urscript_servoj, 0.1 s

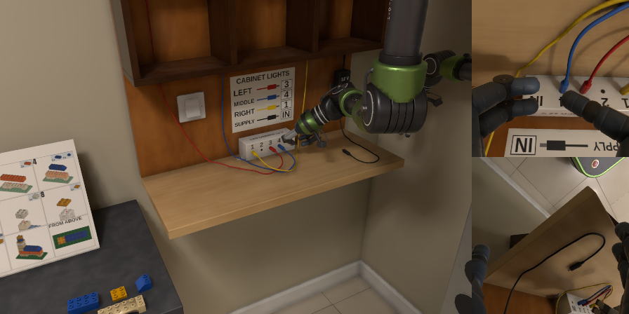R joints 1 -15 106 -4 -56 -140, 430 -187 80, 4 35 -94, -83 53 16, 126, tips 0 -75 146, 12 74 147, -12 74 147. L joints -24 -8 88 -55 -76 -41, 507 169 62, 60 3 -80, 0 100 4, 20, tips 0 19 130, 12 -18 131, -12 -18 131. Torso joints 845. Base. Camera -464 768 590, 83 -33 -45, -39 -92 -4
servoj([0.0261, -0.2672, 1.8472, -0.0677, -0.9696, -2.4411]) # right
rq_move(0) # right
set_thumb([0.000, -0.075, 0.146]) # right
set_index([0.012, 0.074, 0.147]) # right
set_middle([-0.012, 0.074, 0.147]) # right
servoj([-0.4184, -0.1330, 1.5423, -0.9631, -1.3257, -0.7106]) # left
rq_move(214) # left
set_thumb([0.000, 0.019, 0.130]) # left
set_index([0.012, -0.018, 0.131]) # left
set_middle([-0.012, -0.018, 0.131]) # left
set_torso([0.845])
set_base([0.000, 0.000, 0.0000])

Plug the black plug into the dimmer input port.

servoj([0.0270, -0.2655, 1.8450, -0.0666, -0.9694, -2.4421]) # right
servoj([-0.6412, -0.0996, 1.4842, -0.9917, -1.4581, -0.5329]) # left
set_thumb([0.000, 0.020, 0.129]) # left
set_base([0.000, 0.000, -0.0003])
